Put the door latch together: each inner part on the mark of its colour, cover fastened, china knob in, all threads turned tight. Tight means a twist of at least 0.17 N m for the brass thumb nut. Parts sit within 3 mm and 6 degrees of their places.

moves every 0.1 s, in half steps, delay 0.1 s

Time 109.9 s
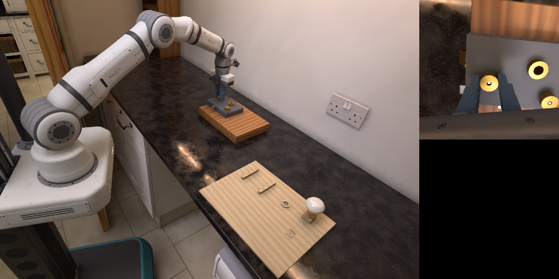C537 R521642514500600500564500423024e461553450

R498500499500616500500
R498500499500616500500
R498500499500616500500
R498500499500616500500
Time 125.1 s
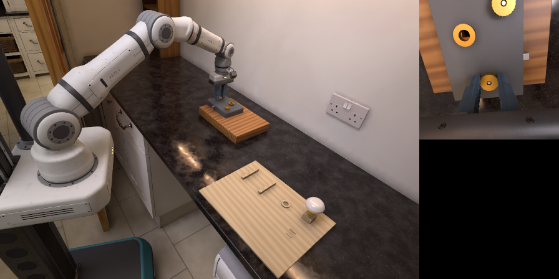C537 R521642514500600500412500453022e461553450

R498498499500616500500
R498498499500616500500
R498498499500590500500
R500498500500546500500
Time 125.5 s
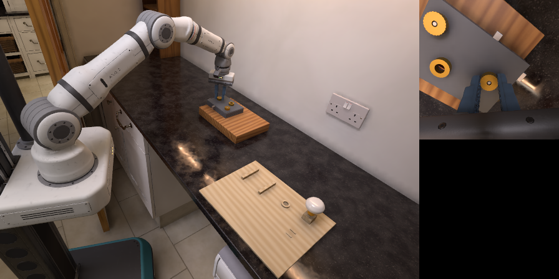C537 R521642514500600500406500534022e461553450

hold
hold
R500498500500500500510
R500498500500500500509
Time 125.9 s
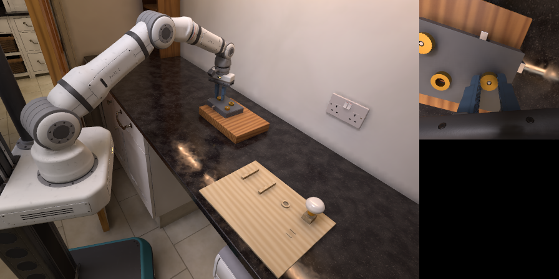C537 R521642514500600500415500553022e461553450

hold
hold
R498500499500492500500
R498500499500456500500
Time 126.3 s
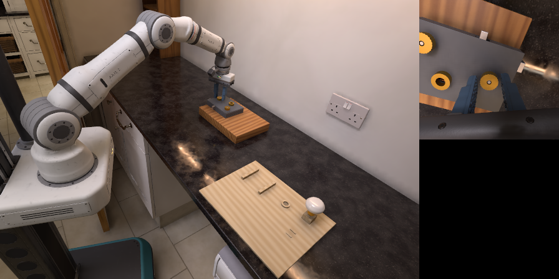C537 R521642514500600500415500553031e461553450

R500500500500418500500
R500500500500396500500
R500500500500392500500
R500500500500392500500
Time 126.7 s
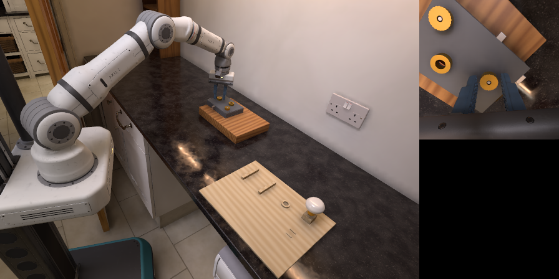C537 R521642514500600500400500506031e461553450

R500498500500392500500
R500500500500392500500
R498500499500392500500
R498500499500392500500
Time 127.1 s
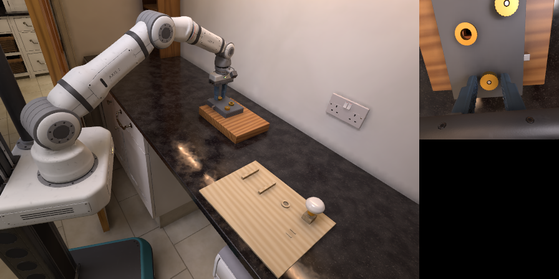C537 R521642514500600500425500434031e461553450

R500498500500390500500
R500498500500390500500
R500500500500392500500
R500500500500392500500
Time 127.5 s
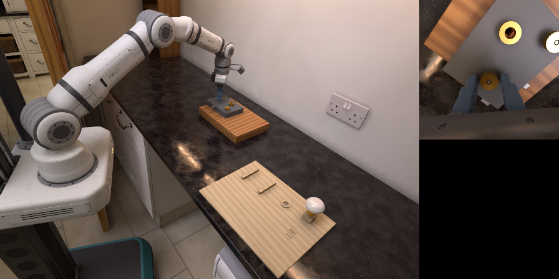C537 R521642514500600501495501400031e461553450

R500500500498392499500
R500500500498392499500
R498500499500392500500
R498498499500392500500
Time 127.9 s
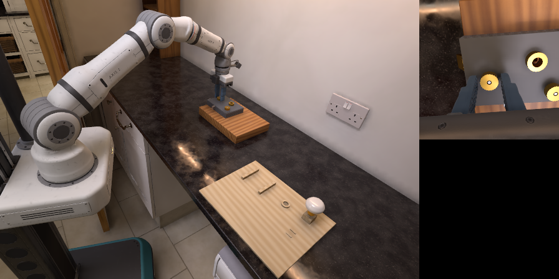C537 R521642514500600500566500425031e461553450

R501498498500392500500
R500500500500392500500
R500500500500398500500
R500500500500434500500
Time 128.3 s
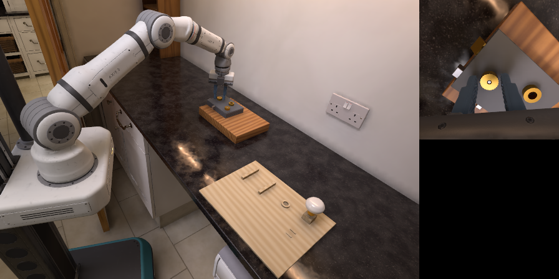C537 R521642514500600501600500494031e461553450

hold
hold
R500498500500500500485
hold
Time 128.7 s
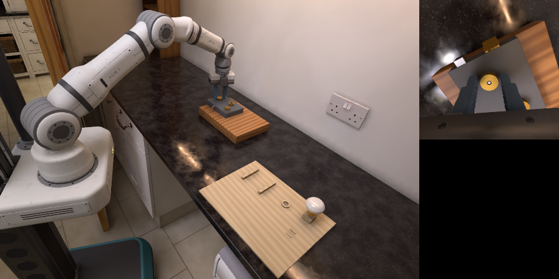C537 R521642514500600501597500523031e461553450

hold
hold
R498500499
hold
R498500499500508500500
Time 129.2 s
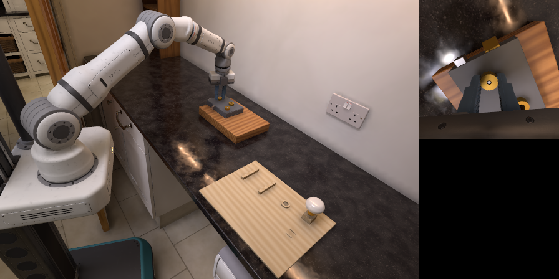C537 R521642514500600501597500523023e461553450

R498500499500544500500
R498500499500582500500
R498500499500602500500
R498500499500606500500
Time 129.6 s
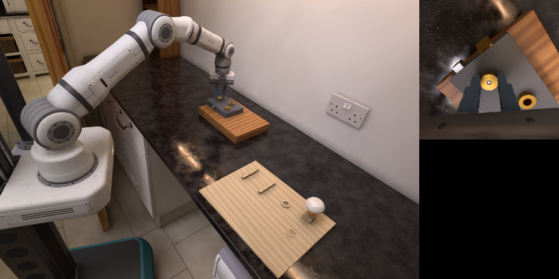C537 R521642514500600501600500494022e461553450

R498500499500606500500
R498500499500606500500
R498500499500608500500
R498500499500608500500
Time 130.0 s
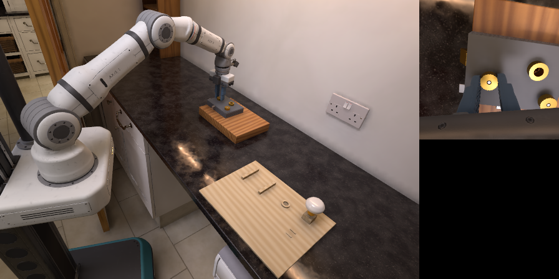C537 R521642514500600500568500427022e461553450

R498500499500606500500
R498500499500606500500
R498500499500608500500
R498500499500608500500
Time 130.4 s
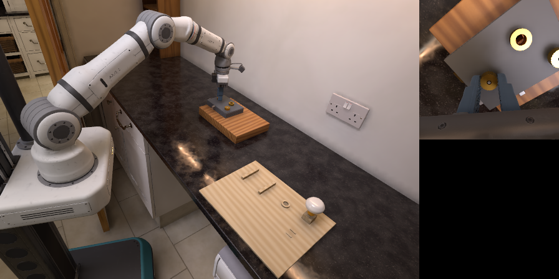C537 R521642514500600500498500400022e461553450

R498500499500606500500
R498500499502598501500
R498500499502564501500
R498500499500528500500
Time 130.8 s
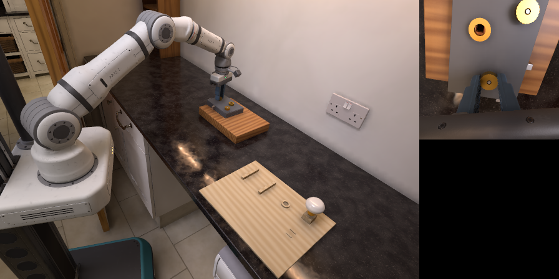C537 R521642514500600500430500428023e461553450

hold
hold
R499500497500546500500
R499500497500584500500
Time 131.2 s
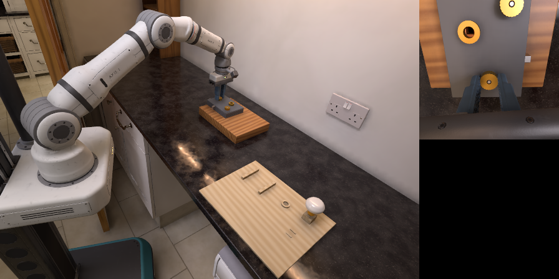C537 R521642514500600500423501437023e461553450

R499500497500568500500
hold
hold
hold
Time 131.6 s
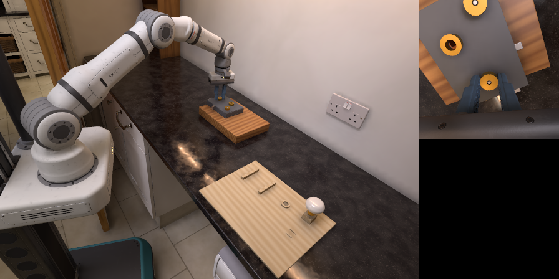C537 R521642514501600501404501473024e461552450

R498500499499502502510
R498500499499500502509
R498500499500500500500
hold
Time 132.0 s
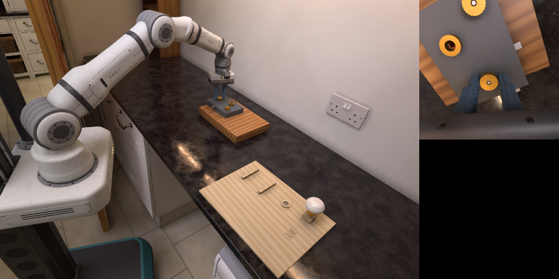C537 R521642514500600500404500473032e461553450

hold
hold
hold
R500498500
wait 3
R500474500
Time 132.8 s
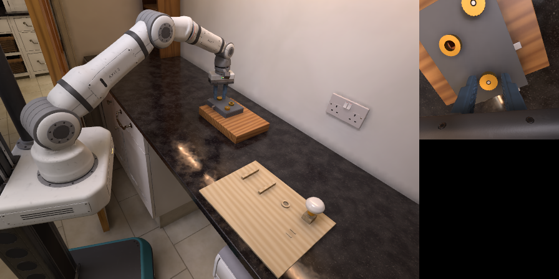C537 R521642514500600500404501473033e461553450

R503450495
R509436476502498496500
R521442450503496493500
R533460425508492488500
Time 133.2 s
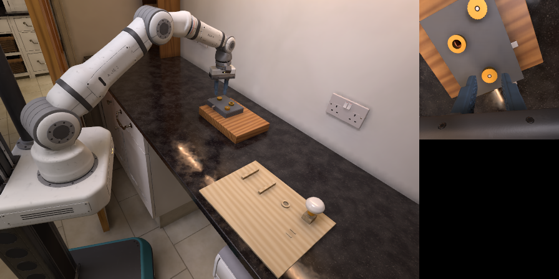C537 R522634512501600501404502473033e459548447

R542480407510488483537
R546490398509486480500
R547490396509486480500
R547492396507488481500
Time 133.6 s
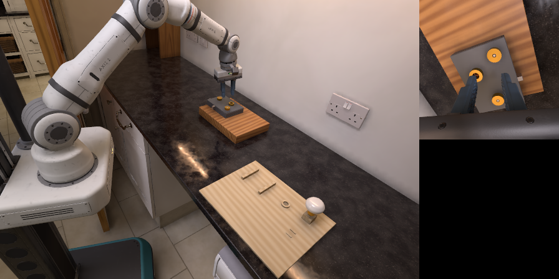C537 R530628494512599508407514466035e458534434

R545492395504488482500
R545494395500488487500
R545496395496488489500
R543498394490488493500
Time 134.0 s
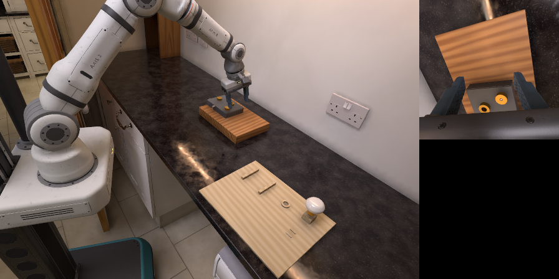C537 R540627472524596513413527458070e457525421

R543496392486490496500
R541498391485490499500
R543500392481490502500
R543500392479490503500
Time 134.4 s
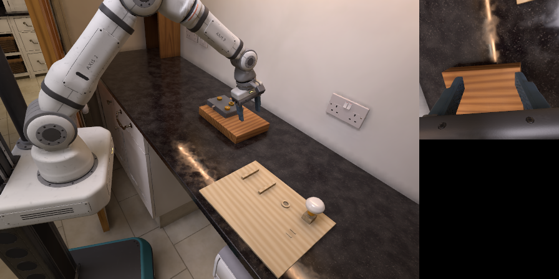C537 R548626449526596507418526449070e460523412

R543500390479490503500
R542500389480490504500
R542500389480490504500
R541500391483490503500
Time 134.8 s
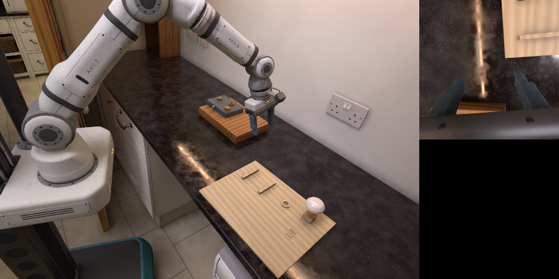C537 R557626426523597495421516440070e465525405

R543502392484490501500
R543502392485490499500
R543504392487488500500
R542504394489488499500
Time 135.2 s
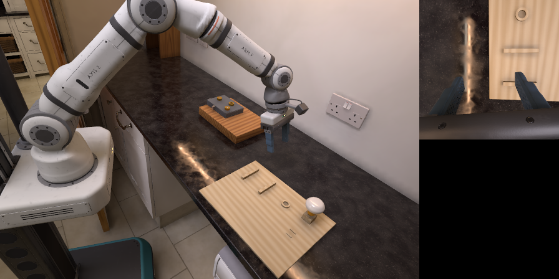C537 R566627403522596486426507433070e471529397

R544504393490488498500
R544506393491488496500
R543508394491488496500
R540518402491490496500
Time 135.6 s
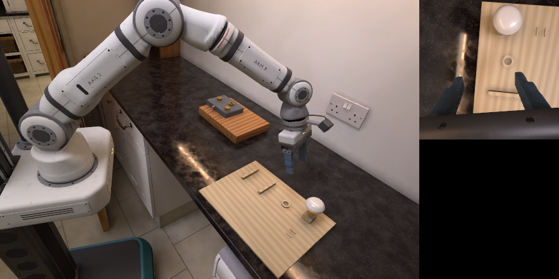C537 R575628380525595481433503426070e476533388

R537526413493490497500
R525536439
R513536464498498499500
R506522487
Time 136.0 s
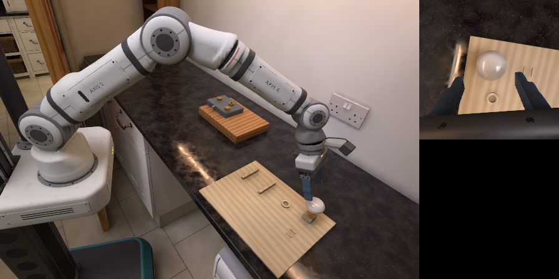C537 R582633362527594478438500422070e481539380

R501508498
hold
hold
hold
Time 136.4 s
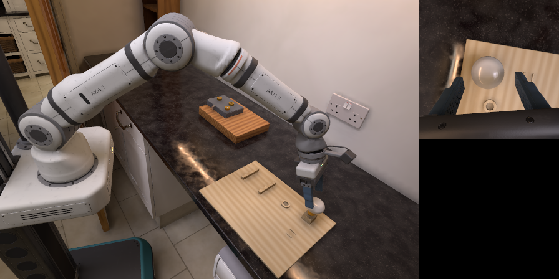C537 R582637360528594478438500422070e482541379

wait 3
R500500500
hold
hold
R505516498
R512532494
R512538493
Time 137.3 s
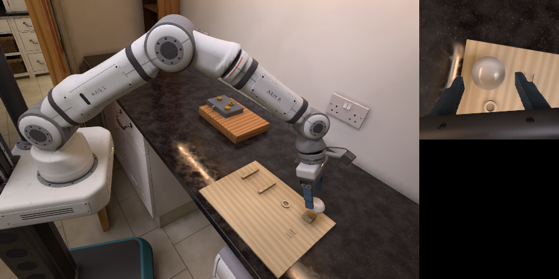C537 R583639360528593478438500422070e483542379

R512532493
R507528494
R507524494
hold
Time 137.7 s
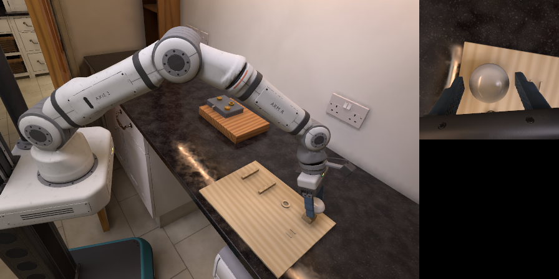C537 R585646359528594478438500422070e486547378

hold
R500498500
R500500500498500499466
hold
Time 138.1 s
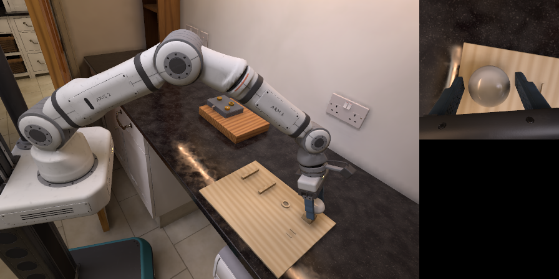C537 R586647358528593478438500422070e487549378

hold
hold
hold
hold
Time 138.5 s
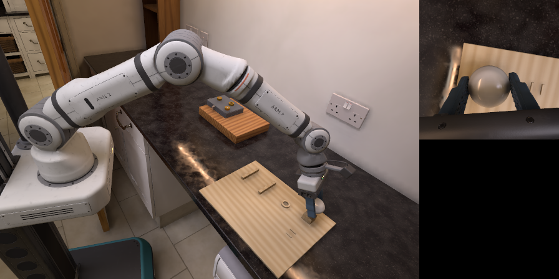C537 R586647358528593477438500422053e487549378

hold
hold
R500478500
R500456500
R498436504
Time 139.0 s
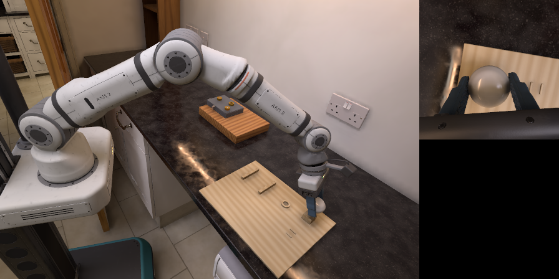C537 R586644358528593477438500422052e487548378

R495430506
R494420513502498501500
R492418523502496501500
R482430547501488503500
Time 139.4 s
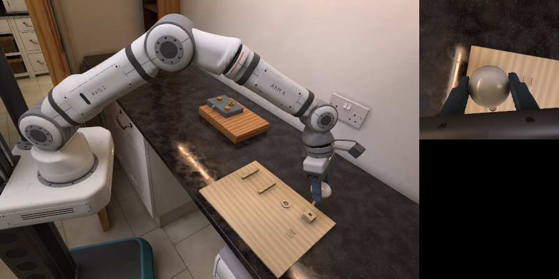C537 R585629360528593478438500421052e483542379

R474448574500478504500
R467470593501472507500
R464484600501470507500
R462494604501468507500
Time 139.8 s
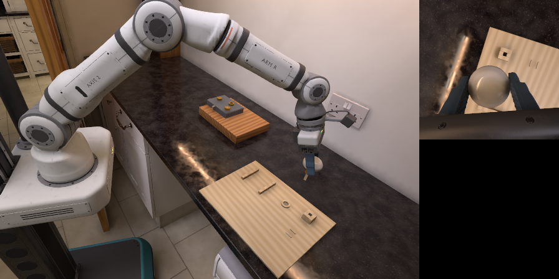C537 R580620376528595483452499412052e476534385

R463494606502466505500
R463492606504466506500
R462494604502468505500
R462494604503468504500
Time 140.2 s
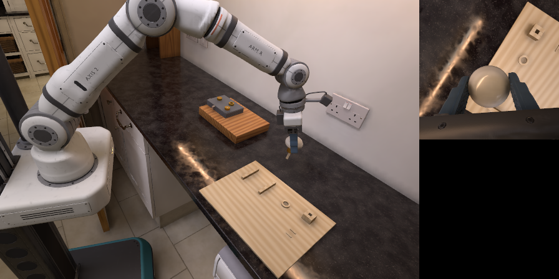C537 R572619399527596491474498403052e471528393

R464496605503468504500
R464496605503468504500
R462498604504468502500
R462498604502468501500
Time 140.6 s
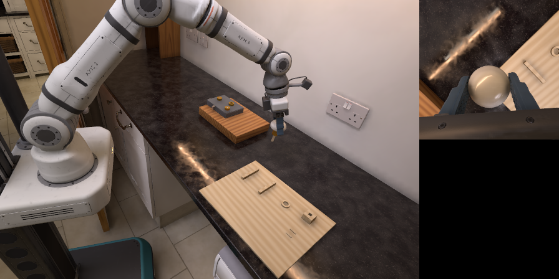C537 R565618421526597498498499400052e467526400

R462498604502468501500
R464500605503468499500
R464500605503468499500
R462498604503468499500
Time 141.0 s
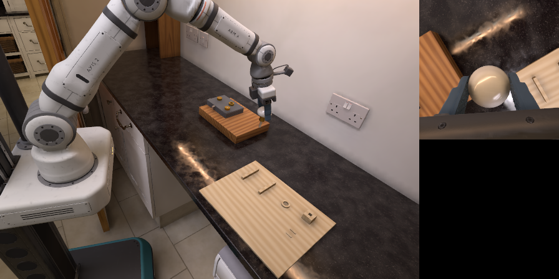C537 R557619443526596506521500402052e463524408

R462500604503468499500
R463502602504466497500
R464502605504466497500
R464502605504468495500
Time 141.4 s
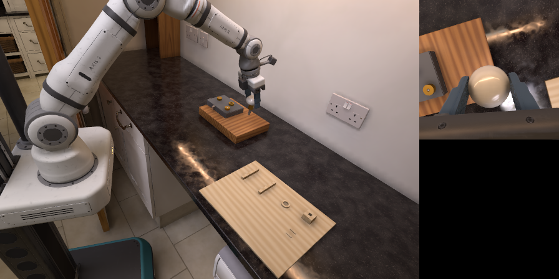C537 R550619465525596514544501410052e460525416

R464504605504468495500
R463504602504466495500
R463506602504468495500
R464510600503470493500
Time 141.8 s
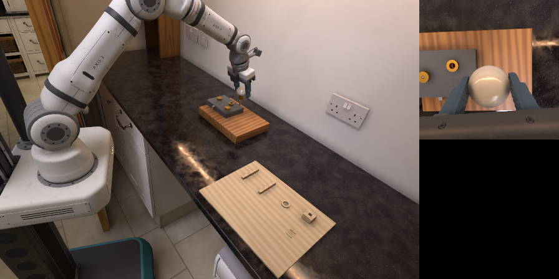C537 R542620487524595522564502423052e458528424

R468514591503472493500
R475518566503482495500
R485522537503492499500
R495514515
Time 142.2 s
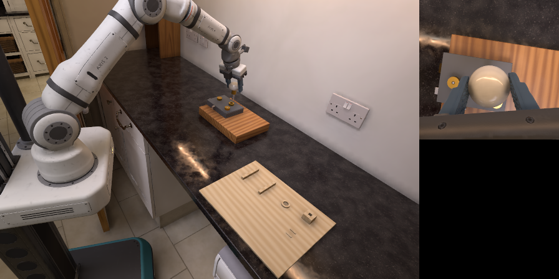C537 R536624504524593527576500435052e457532432

R497506505
hold
R498498499
hold
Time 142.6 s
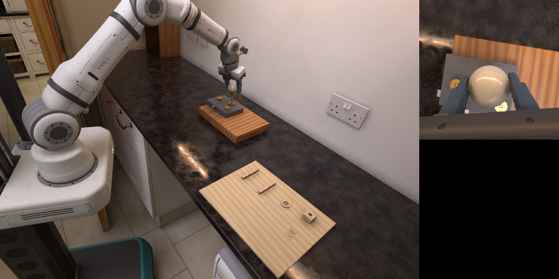C537 R536625505523593528576501435052e457533434

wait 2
R500508500
R500518500
R500524500
R500520500498500499500
